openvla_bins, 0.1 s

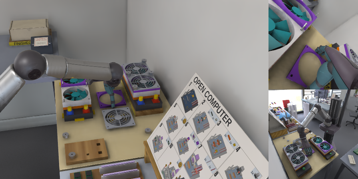R -112 42 1483, 5 82 58, -24 -55 80, 96, tips 15 -25 116, 21 117 117, 4 119 118, -13 119 114, -28 116 94. Base. Camera 848, 2 -84 -54

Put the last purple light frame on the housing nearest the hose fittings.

128 128 128 128 128 128 255 128 132 130 128 124 130 128 124 131 128 124 130 128 124 131 128 128 128
